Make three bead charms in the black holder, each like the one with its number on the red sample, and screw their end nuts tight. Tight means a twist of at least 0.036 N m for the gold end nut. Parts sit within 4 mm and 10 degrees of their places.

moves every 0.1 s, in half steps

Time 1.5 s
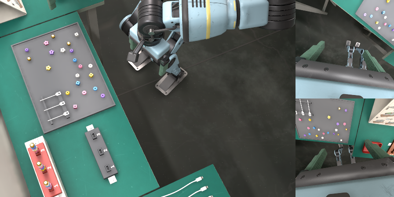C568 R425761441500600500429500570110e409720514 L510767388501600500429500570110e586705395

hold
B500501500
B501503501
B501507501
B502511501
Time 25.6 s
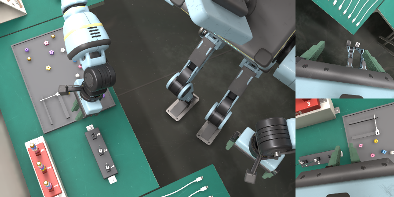C568 R453808361463591483458500591024e453737442 L579767313501600500422500563110e654705327

R468502531516500467500
R468502531516500467500
R467504533516500467500
R467504535516500467500
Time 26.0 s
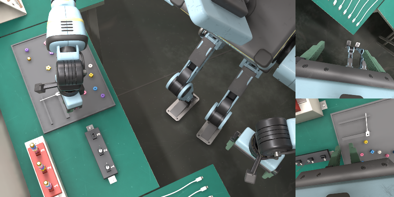C568 R446808367485599493458500591024e451740447 L579767313500600500422500563110e654705327

R465502535516500467500
R462504536516500467500
R460506537516500467500
R459522539516500467500
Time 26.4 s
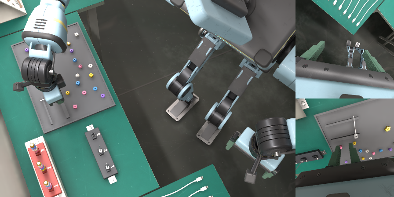C568 R438809375511599505457500590024e451745446 L579767313501600500422500563110e654705327

R462536538513500470500
R472542530509500480500
R481538520507500489500
R491524510
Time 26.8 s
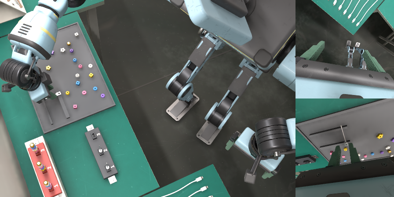C568 R431816383530594514457500590024e451753441 L579767313501600500422500563110e654705327

hold
R500500502500500500500
hold
hold
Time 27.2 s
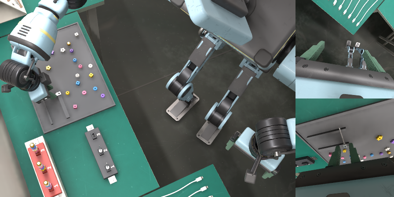C568 R430818384531594515457500590024e451754441 L579767313501600500422500563110e654705327

R497514497
R493528494
R493530494
R496526499500500500491
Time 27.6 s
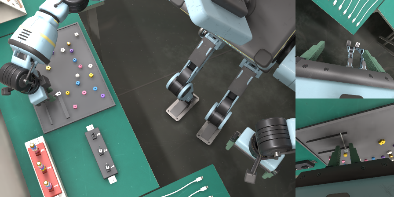C568 R429822383531594515457500590024e452756439 L579767313501600500422500563110e654705327

R498518500
R500510500
hold
hold
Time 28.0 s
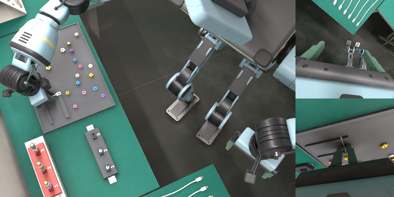C568 R429825383531594515457500590015e452758438 L579767313501600500422500563110e654705327

R500500500500500500485
hold
hold
hold
